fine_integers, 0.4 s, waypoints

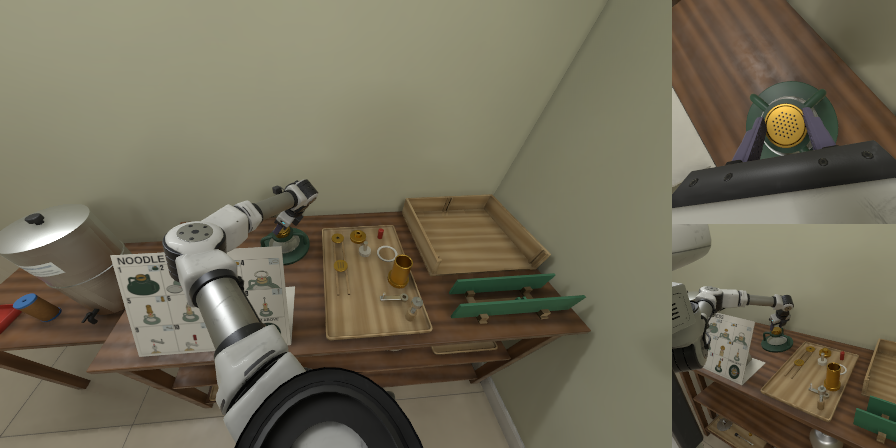R 882 161 113, 23 50 -83, 91 -42 0, 51. Base. Camera 252 -6 704, 73 -5 -69, -7 -100 0
88151,16145,11255,-23141,-14757,-6966,5130,0,0,0

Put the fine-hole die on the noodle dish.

88114,16164,11150,-23147,-14783,-6950,6530,-15,-20,0
